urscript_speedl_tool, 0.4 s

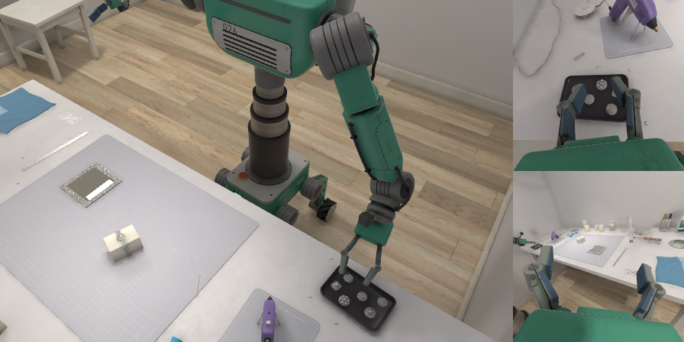R -496 592 1304, -8 7 -99, -92 38 10, 116. L 209 801 458, -41 57 -71, -87 0 50, 43. Base. Camera 866, -1 72 70, 100 1 0

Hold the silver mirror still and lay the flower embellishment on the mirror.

speedl(in_tool([0.000, 0.001, 0.000, 0.00, 0.00, 0.00]), a=5) # right
rq_move(0) # right
speedl(in_tool([-0.020, 0.002, 0.108, 0.00, 0.00, 0.00]), a=5) # left
rq_move(183) # left
set_base([0.000, 0.000, 0.000])
